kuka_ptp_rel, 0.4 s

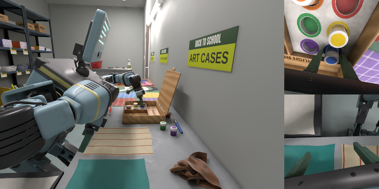R joints 141 66 -92 140 -53 107 -118, 264 -285 90, -43 -14 -89, -29 96 -1, 110. L joints 130 76 -90 127 80 -85 57, 471 351 43, 29 3 -96, -9 100 1, 47. Torso joints 274. Base. Camera 502 -790 398, -3 97 -23, 100 3 2

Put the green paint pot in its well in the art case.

L: PTP_REL {A1 3.53, A2 -1.21, A3 4.08, A4 -1.22, A5 5.16, A6 -5.44, A7 -0.71}
